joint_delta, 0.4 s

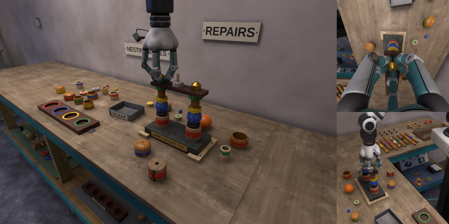R joints -8 28 103 0 49 47, 589 71 215, -1 0 -100, 77 -63 0, 20, tips 0 -19 146, 17 -5 145, 10 14 146, -10 15 146, -18 -5 146. Torso joints 786. Base. Camera 232 -396 387, 57 69 -45, 77 -64 -1

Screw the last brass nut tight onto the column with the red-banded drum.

R499498501500503725485t500519489i475510483m483478482r515475480l527506482 B500500500
